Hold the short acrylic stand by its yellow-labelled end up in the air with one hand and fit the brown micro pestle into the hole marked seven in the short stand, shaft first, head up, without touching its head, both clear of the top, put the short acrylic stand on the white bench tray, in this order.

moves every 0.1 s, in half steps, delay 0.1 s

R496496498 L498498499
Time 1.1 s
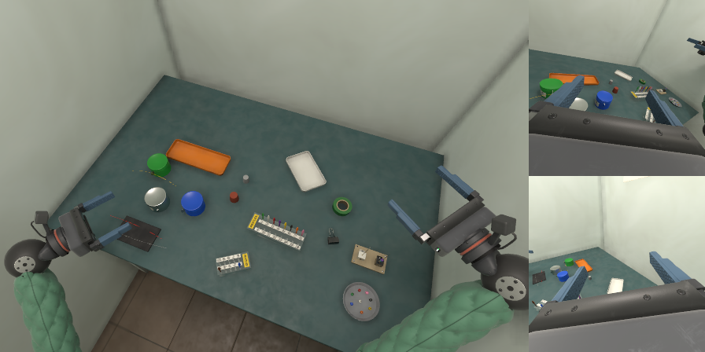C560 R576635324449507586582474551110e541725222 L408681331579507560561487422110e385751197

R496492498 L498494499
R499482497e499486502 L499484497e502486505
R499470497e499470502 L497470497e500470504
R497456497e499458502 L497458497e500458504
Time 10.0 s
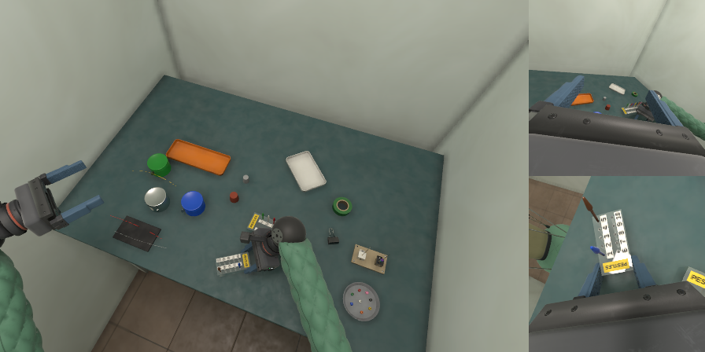C560 R486731309446583487478501598050e553697196 L408643331579507560561487422110e385713197

R501480498 L509514495502504501460
R498460499 L520532494501508503460
R498432499 L537556491501512507460
R498410499 L550576486500516509460
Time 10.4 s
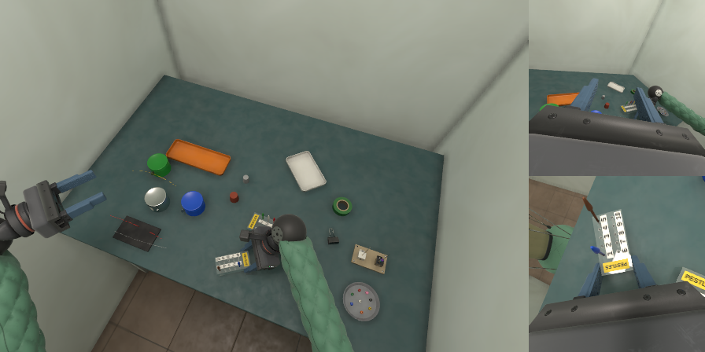C560 R486727309446583487478501597050e554696196 L411648330581508557558488419055e385713196

R498400504502504501500 L557590480502520510470
R494404508500510500500 L559596476502522510500e500504476
R488436521499520502500 L557596475502522510500e500504480
R482470531499530502500 L558596474504524511500e497504483
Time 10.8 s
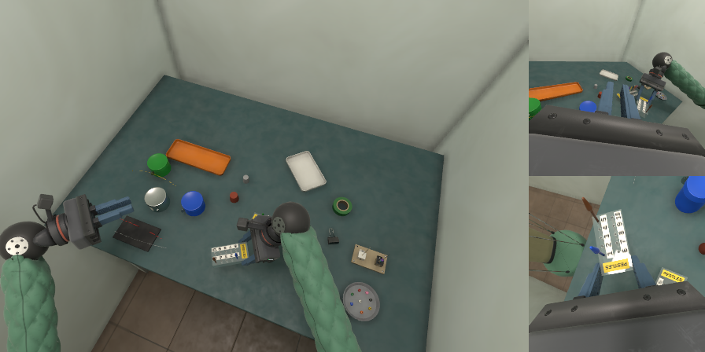C560 R486707311445583490483500599050e555694200 L423668326588513546547493412014e384715189

R479494537500536500500 L559596472504524511500
R481496537501536498500 L556594468504522511500
R480496535502534501500 L554578474503518508500
R483494532502532501500 L553560485501514507500
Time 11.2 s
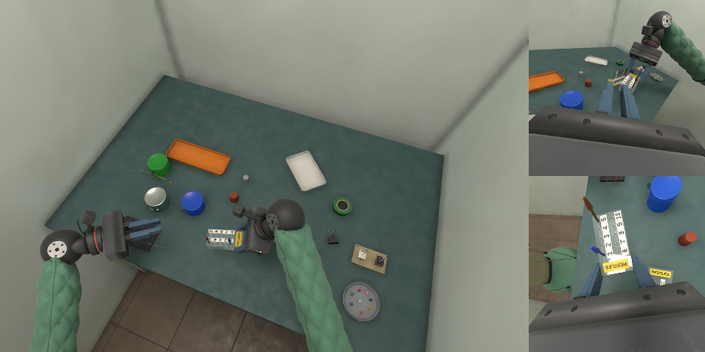C560 R482706319445583504508501600050e549696201 L436688321593519531532499405014e383716183

R489496524500524500500 L547534497500508504500
R491496516500518500500 L540516505
L524504504
hold
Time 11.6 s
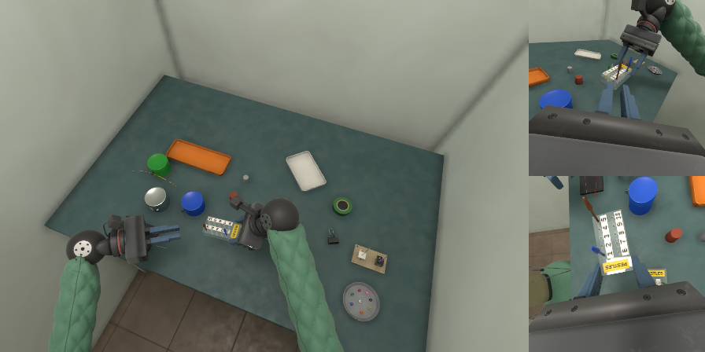C560 R479706324446583513524501597050e544698202 L445695321594521527527499404014e385715184

hold
hold
hold
hold
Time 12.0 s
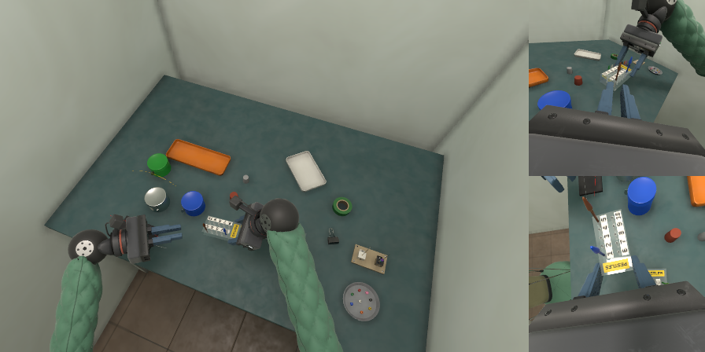C560 R479706324446583513524501597050e544698201 L445695321594521527527499404014e385715184

L499496497
R501498498 L499494497
hold
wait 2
L513500501
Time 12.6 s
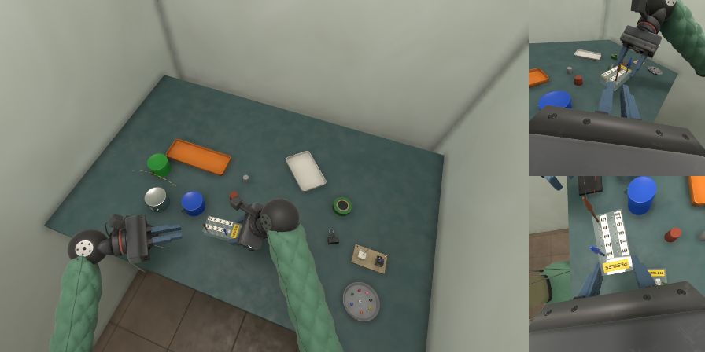C560 R480706324446583513524501597050e544698201 L445695321594521527527499404014e385715184

L528504506
L543508511
L548512511500502500500
L544510509e530496520
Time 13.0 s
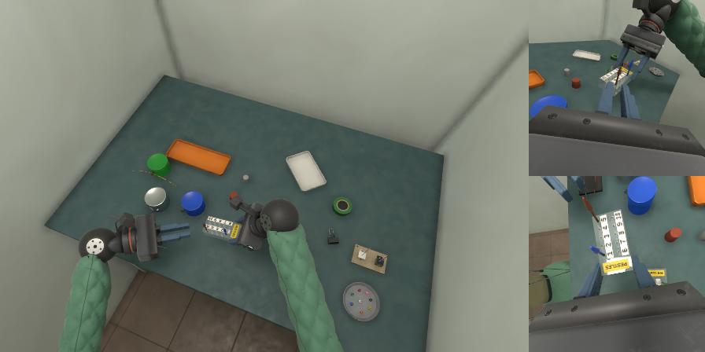C560 R479706324446583513524501597050e544698201 L452696323594521527527500404014e388715185

L534508507
L529504504
L523502504
L518500504
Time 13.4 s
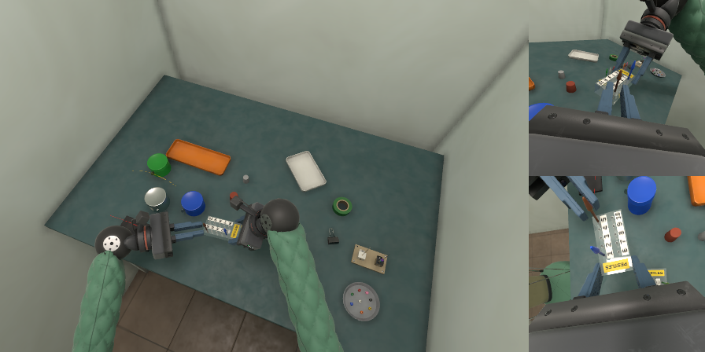C560 R480706324446583513524501597050e544698201 L459698324594521526526499404014e393715187

L515500505
L510500502
hold
hold
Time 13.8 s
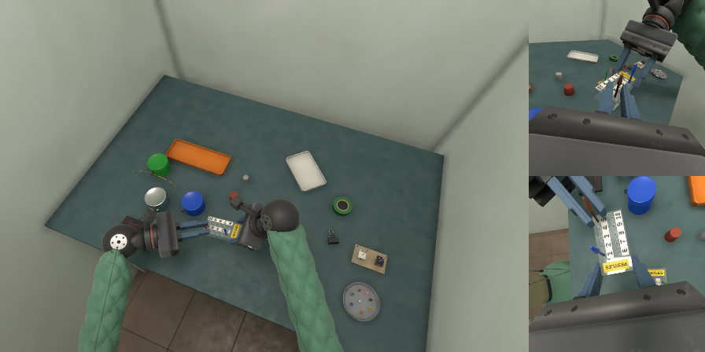C560 R480706324446583513524501597050e544698201 L462699325594521526526499404014e395714188

L497496497500500500486
hold
L498498499
hold
hold
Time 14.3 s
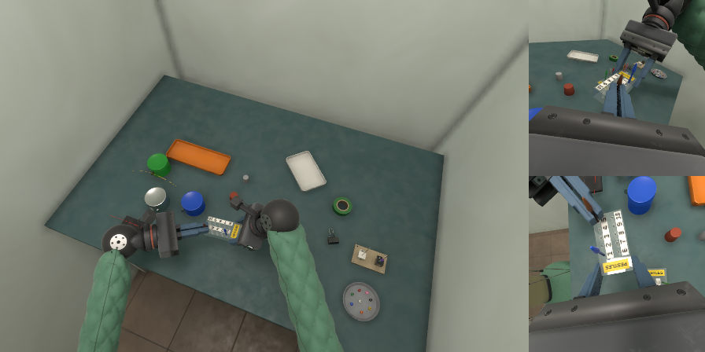C560 R480706324446583513524501597050e544698201 L462699325594521526526499404003e395714188

hold
L499484497
L499472497
L499464497
L503464499
